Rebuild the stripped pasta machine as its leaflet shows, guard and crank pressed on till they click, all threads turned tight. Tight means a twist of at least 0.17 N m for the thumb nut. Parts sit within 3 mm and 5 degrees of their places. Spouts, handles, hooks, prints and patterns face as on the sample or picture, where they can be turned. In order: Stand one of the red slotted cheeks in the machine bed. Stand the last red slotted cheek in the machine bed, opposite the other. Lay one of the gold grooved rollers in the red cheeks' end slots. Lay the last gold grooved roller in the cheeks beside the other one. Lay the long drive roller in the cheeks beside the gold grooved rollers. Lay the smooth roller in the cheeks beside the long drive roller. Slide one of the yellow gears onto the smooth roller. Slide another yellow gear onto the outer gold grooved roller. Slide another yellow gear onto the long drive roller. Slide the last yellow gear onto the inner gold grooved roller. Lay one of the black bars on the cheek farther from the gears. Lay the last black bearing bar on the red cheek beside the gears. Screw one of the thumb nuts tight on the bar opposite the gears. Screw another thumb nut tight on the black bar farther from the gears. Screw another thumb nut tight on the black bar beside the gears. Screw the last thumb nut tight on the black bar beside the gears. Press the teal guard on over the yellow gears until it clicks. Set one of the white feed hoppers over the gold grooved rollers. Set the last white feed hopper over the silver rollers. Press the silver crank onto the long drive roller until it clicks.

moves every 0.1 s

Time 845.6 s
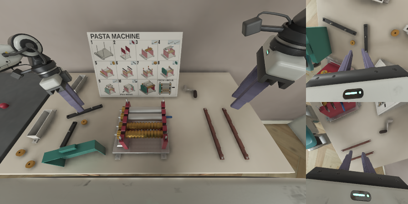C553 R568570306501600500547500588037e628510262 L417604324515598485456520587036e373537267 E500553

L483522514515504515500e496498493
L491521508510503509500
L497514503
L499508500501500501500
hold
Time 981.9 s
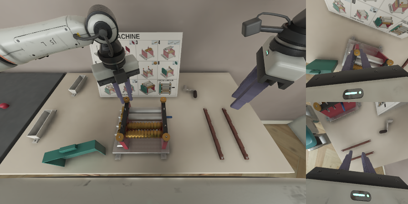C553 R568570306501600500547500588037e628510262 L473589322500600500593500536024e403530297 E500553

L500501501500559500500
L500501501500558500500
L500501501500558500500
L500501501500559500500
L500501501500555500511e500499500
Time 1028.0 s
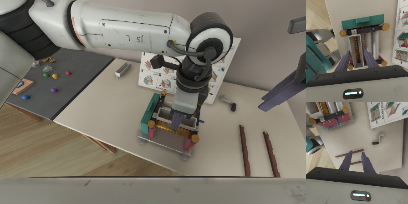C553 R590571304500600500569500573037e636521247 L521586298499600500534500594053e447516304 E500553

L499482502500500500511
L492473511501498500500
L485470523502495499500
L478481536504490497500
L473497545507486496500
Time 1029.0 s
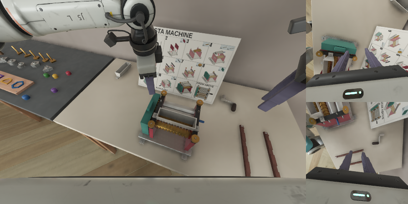C553 R590571304500600500569500573037e636521247 L498579337510597521488480597064e420515302 E500553

L472511548507482492500
L471511547507483491500
L472510548507483490500e476510492
L472510548507483490500e480512493
L471509548506483489500e483514494
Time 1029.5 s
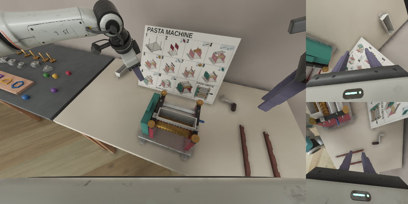C553 R590570304500600500569500573037e636521247 L482585363517591537453475585064e407522298 E500553

L471510547506484488500
L471510547506484488500
L472510547505484488500
L472509547505485487500
L472509547505485486500
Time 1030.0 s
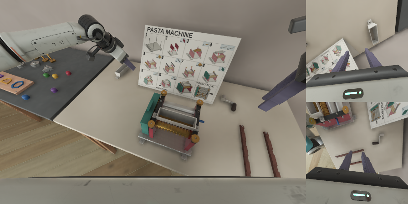C553 R590570304500600500569500573037e636521247 L468590386524583550428481567064e402531296 E500553

L471510547505485486500
L473513546504486486500
L475516545504488486500
L479522537503491489500
L484526528503494493500
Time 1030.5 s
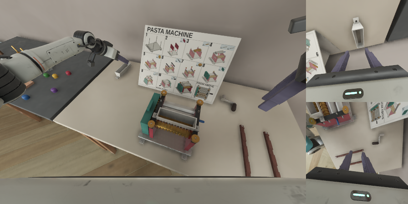C553 R590570304500600500569500573037e636521247 L452600411531573561411499546064e407543298 E500553

L492523516502496497500
L498516507501498499500
L501507502
hold
hold
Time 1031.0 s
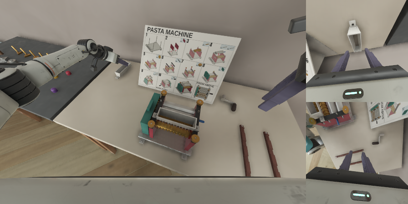C553 R590570304500600500569500573037e636521247 L450606414531571563410500543064e412548299 E500553

hold
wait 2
L501505502
L501511503
L500516503
L499517502
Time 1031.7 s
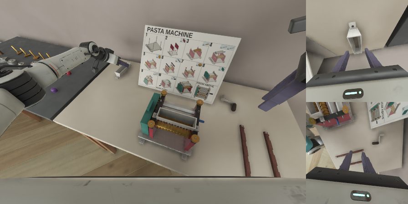C553 R590570304500600500569500573037e636521247 L450610416531571563410500543064e415550300 E500553

L500515500
L500510500
L501505500
L500502500
hold
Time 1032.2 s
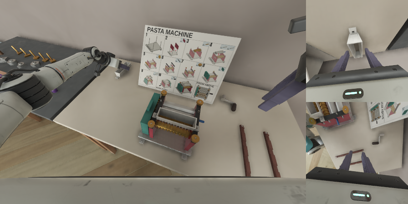C553 R590570304500600500569500573037e636521247 L450614416531571563410500543064e417552300 E500553

L500500500500500500460
L500500500500500500460
L500500500500500500460
hold
L500500500500500500460
L500500500500500500490
L500500500500500500490
L500500500500500500490
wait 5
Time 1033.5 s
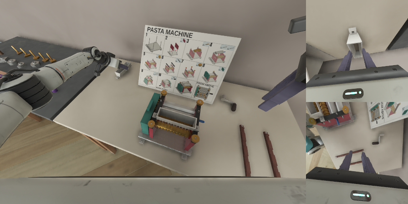C553 R590570304500600500569500573037e636521247 L450614416531571563410500543041e417552300 E500553

L500492500
L500482499
L499468492500502500500
L499459481499504501500
L499462467498508502500
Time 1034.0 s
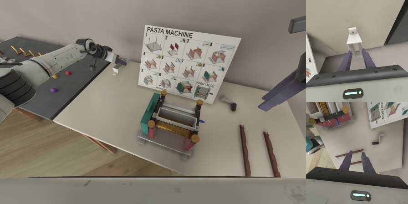C553 R590570304500600500569500573037e636521247 L450602412532571562411499546041e407546298 E500553

L500470455497512503500
L500478448496516503500
L501481446496517503500
L505483446496518503500e473488479
L511483446496518503500
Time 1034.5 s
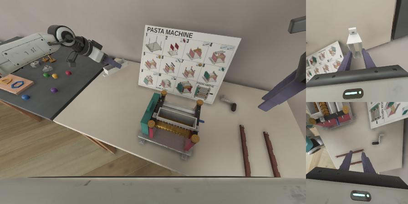C553 R590570304500600500569500573037e636521247 L451590385542577548427497568041e388538285 E500553

L517483447496518502500
L521482449497518501500
L526482451497519501500
L531483453498519501500
L535483456498518500500
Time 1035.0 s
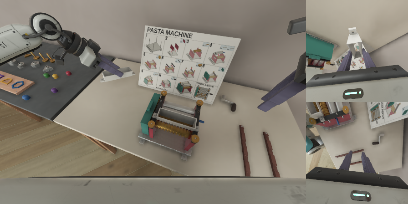C553 R590571304500600500569500573037e636521247 L463581358552580529453499588041e381535279 E500553

L538483459498518499500
L541484462498518499500e509494511
L544485464499518499500e514494514
L545485468499518498500e517497518
L546485470499518497500e521498520
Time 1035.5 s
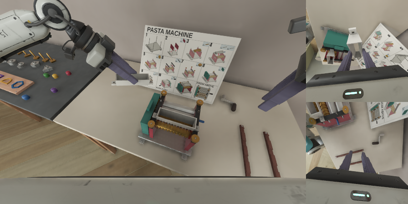C553 R590570304500600500569500573037e636521247 L485572337559580508485501599041e387532286 E500553

Re500499499 L547486472499517496500e524498520
L549487473500517496500e528497521
L549489475500517496500
L550491476500516495500
L549498477500516494500
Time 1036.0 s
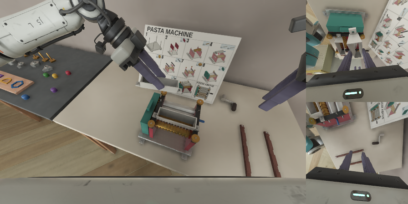C553 R590570304500600500569500573037e635520247 L509566324564576489514502599041e404531297 E500553

L547507478500514494500
L537519483500510495500
L524527489500506497500
L511524494500503498500
L503517498
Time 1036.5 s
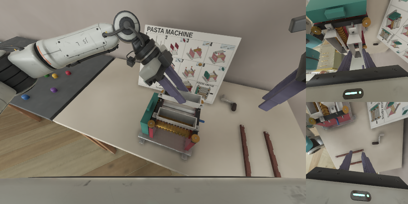C553 R590570304500600500569500573037e635520247 L529575314566571476534500594041e416539302 E500553

L501509500
L500503500
hold
hold
hold
L500503500500500501500
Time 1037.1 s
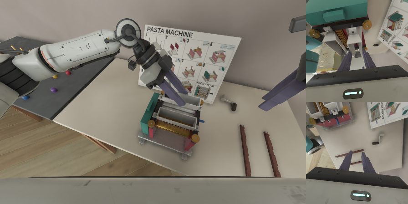C553 R590570304500600500569500573037e635520247 L529577315566571476534500594041e416541302 E500553

L500507500
L500509500
L500509500
L500509500
L500508500
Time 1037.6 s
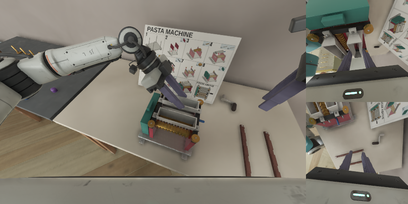C553 R590570304500600500569500573037e635520247 L529582314566571476534500594041e416543302 E500553

hold
hold
hold
L500500500500500500512
hold
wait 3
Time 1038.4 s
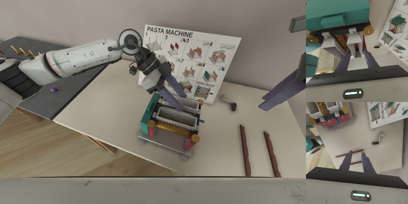C553 R590570304500600500569500573037e635520247 L529583315566571476534500594053e416543302 E500553

hold
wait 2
R502505506500499500493 L500492500
R505510514 L498481500500500501500
R509518525500498500500 L489470499500498503500
R512525534500496500500 L477465498499496506500
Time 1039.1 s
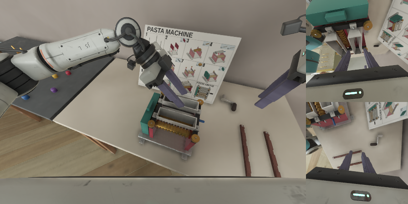C553 R592574310500600500567500574037e635520250 L527575314565573477533501594053e415539302 E500553

R513529538500494500500e493496521 L461474497497493511500
R513530540501494500500e492496522 L449489496496490515500
R514531541502494500500e490500525 L442499495496489517500
R514531541502493500500e488501527 L441502495497488517500
R514532540501493499500 L441502495498487517500
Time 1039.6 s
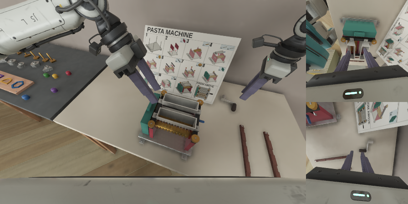C553 R600591331499600499558501581030e629519263 L501569312548586483513512598053e400526295 E500553

R513533538501494499500 L440503495498487517500
R510535528501495500500 L440503495499487516500e474485478
R506534517502496500500 L440502495500487516500e474487476
R503526508 L440501495500486516500e476491476
R501517503501499500500 L440502495501486516500e478493476
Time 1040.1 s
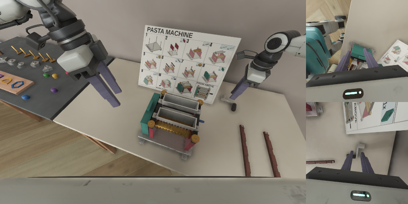C553 R604609344500600500551500586030e624524274 L468570309524597492483513598053e386519282 E500553

R500508501 L441501495502486515500e479495475
L441501495502486515500e481497475
L446501496502488513500e482501476
L454501497502491509500e484503477
L467501497501495505500e488502481
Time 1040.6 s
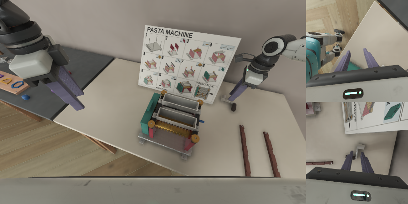C553 R604611344500600500551500586030e624525274 L438570307502600499459502591053e375519268 E500553

L479500498500498503500
L490500499
hold
hold
hold
hold
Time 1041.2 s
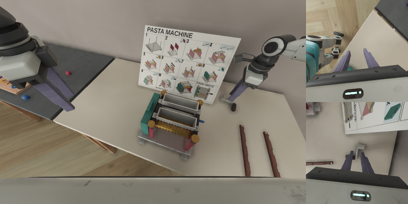C553 R604611344500600500551500586030e624525274 L433570306500600499458501591053e373520265 E500553

R500507501
R501514501500501499500
R501519500
R500521500500500500500
R500517500
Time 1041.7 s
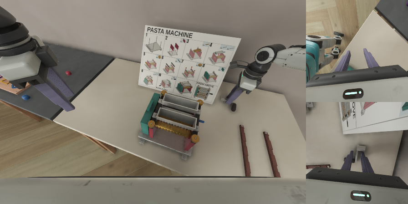C553 R605619344500600500552500586030e623528275 L433570306500600499458501591053e373520265 E500553

R500511500
R500506500
hold
hold
R500499500500500500470
hold
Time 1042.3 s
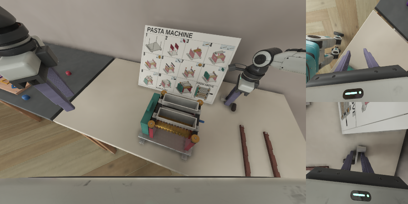C553 R605622344500600500551500586030e623529276 L433570306500600499458501591053e373520265 E500553

hold
hold
hold
hold
hold
hold
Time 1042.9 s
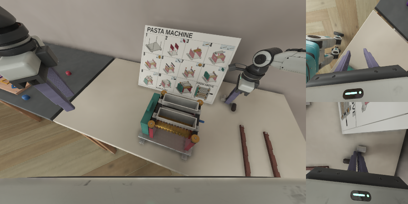C553 R605621344500600500551500586006e623529276 L433570306500600499458501591053e373520265 E500553

R500492500
R499482499500499500500
R497470495500493500500e505486491
R495463488500485500500
R490471479500476500500
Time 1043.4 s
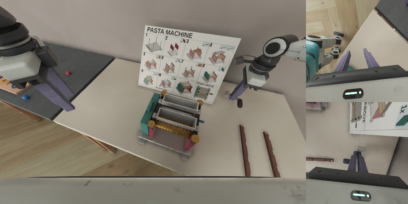C553 R603608341500600501537499593006e625525272 L433571306500600499458501591053e373520265 E500553

R486486471499471500500
R484496467499469500500
R483499466500469500500
R483500466499469500500
R484500466499469500500e508502482
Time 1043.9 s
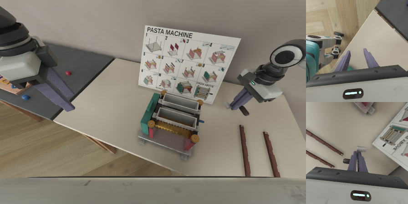C553 R594606323501600501479500598006e632525260 L433571306500600499458501591053e373520265 E500553

R484500467499469500500e507502483
R483500466500469500500e506502483
R483501466499469500500
R483500466499470500500
R484502466499470500500
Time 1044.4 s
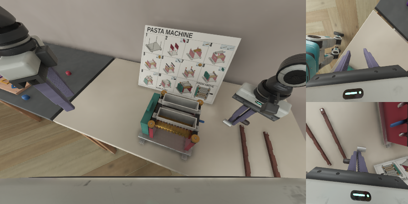C553 R585606304501600501428500569006e635527251 L433570306500600499457501591053e373520265 E500553

R485505468500470500500
R487514473499472501500
R490522480499476500500
R494521489500486500500
R497515496500494500500
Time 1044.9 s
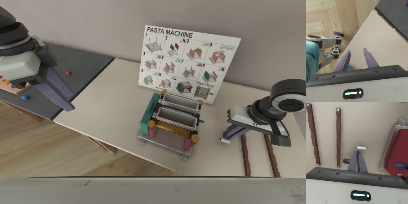C553 R579615293500600501406500535006e636530247 L433570306500600499458501591053e373520265 E500553

R500508499
R500503500
hold
hold
hold
R500502500
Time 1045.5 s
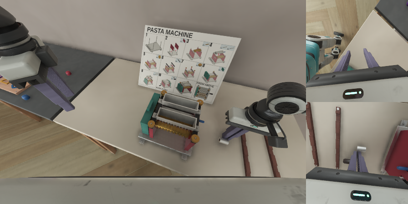C553 R579616293500600500406500534006e636531248 L433570306500600499458501591053e373520265 E500553

R500505500
R500508500
R500509500
R501508500
R501506500
